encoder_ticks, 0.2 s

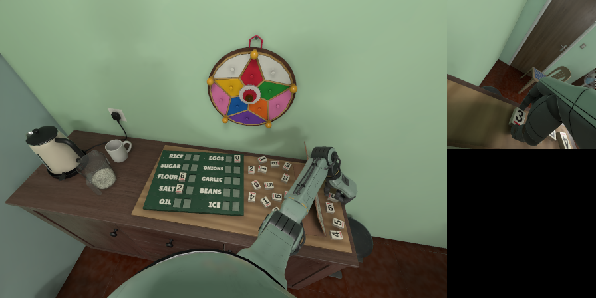R joints 54 37 60 -36 -88 76, 375 -606 39, -1 0 -100, -66 -75 1, 21, tips 19 28 149, 20 83 150, 8 53 84, -13 49 74. Torso joints 674. Base. Head -16 49. Camera 105 -23 832, 63 -19 -75, -28 -96 0
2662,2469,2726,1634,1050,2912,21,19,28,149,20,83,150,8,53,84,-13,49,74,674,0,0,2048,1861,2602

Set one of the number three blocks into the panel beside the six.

2662,2467,2772,1635,1017,2882,6,20,42,146,22,70,147,8,53,80,-13,50,71,674,0,0,2048,1862,2602
